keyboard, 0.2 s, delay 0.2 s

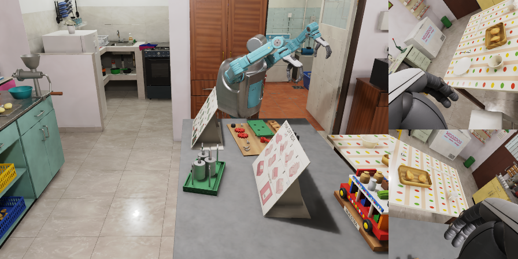R 559 458 1712, 0 100 0, 79 0 -61, 30, tips 15 24 125, 24 69 125, 6 69 125. L 947 448 2334, -1 100 0, -78 0 63, 69, tips 15 -5 125, 24 -89 126, 7 -89 126. Base. Camera 854, 0 41 91, 100 1 0

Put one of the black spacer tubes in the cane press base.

R> d5 f43 s18 e2 L> x1
